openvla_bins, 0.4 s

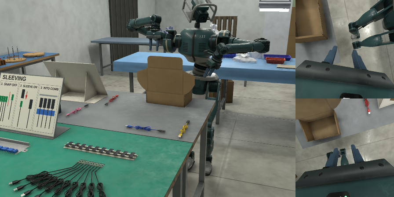R 43 -352 2102, -8 99 9, -91 -11 40, 40. L 406 -161 2006, -32 75 58, 71 -21 67, 48. Base. Camera 1436, -2 -95 -31

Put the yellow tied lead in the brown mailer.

128 128 128 128 128 128 92 128 128 128 128 128 128 111 134 175 126
